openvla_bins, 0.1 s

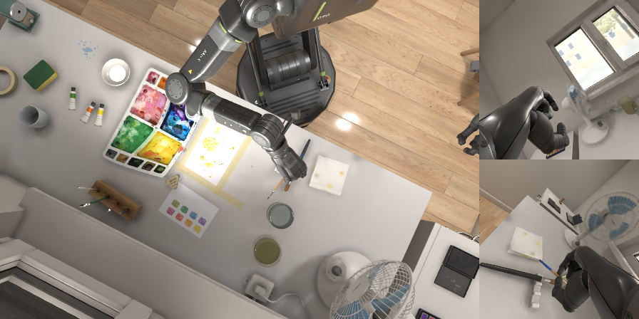R 166 34 1046, 3 27 96, 72 66 -21, 0, tips 17 37 106, 19 52 108, 6 44 67, -10 42 60, -22 40 54. L 565 -25 833, -42 71 57, 26 -51 82, 15, tips 17 -26 106, 17 -68 108, 6 -44 75, -10 -40 66, -22 -39 59. Camera 1149, 0 -8 -100

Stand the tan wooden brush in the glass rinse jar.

127 138 117 132 139 137 1 128 128 128 128 128 128 128 128 128 128 128 128 128 128 128 128 128 128 128 128 128 39 128 128 128 128 128 128 128 128 128 128 128 128 128 128 128
